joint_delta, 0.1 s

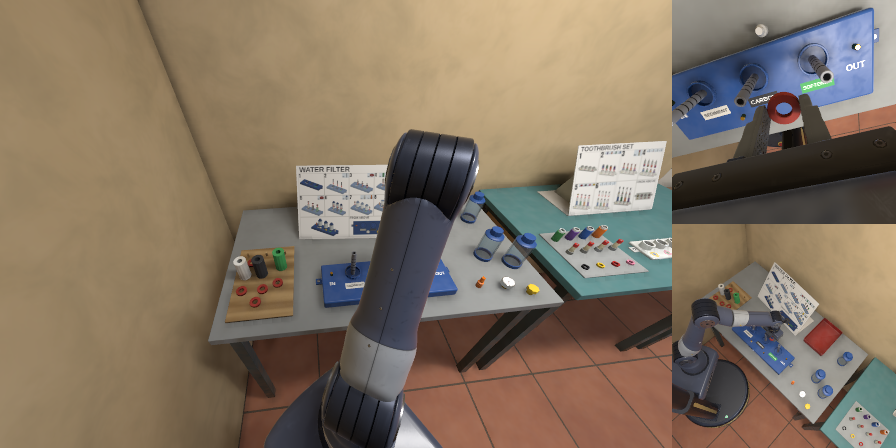R joints 63 34 81 0 66 -30, 278 -417 181, 0 1 -100, -54 -84 -1, 35. Torso joints 527. Base. Camera 6 100 731, 58 -46 -67, -63 -78 0

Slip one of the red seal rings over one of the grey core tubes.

R539544445499511462465 B500500500
